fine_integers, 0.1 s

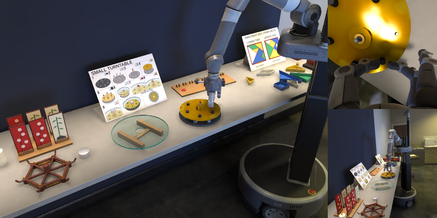R 458 313 59, 1 -4 -100, 15 -99 5, 17, tips 0 -18 157, 30 103 173, 0 22 157, -30 94 177. Base. Camera 78 1804 972, 35 -77 -53, -92 -40 -4
45754,31329,5948,30867,2400,88,1730,0,-1834,15732,3034,10312,17292,0,2226,15738,-3034,9424,17652,0,0,0

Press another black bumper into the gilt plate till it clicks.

46057,28862,8731,30942,916,53,2731,0,-2696,15736,3034,11612,16392,0,2326,15938,-3034,11424,16552,2,0,2
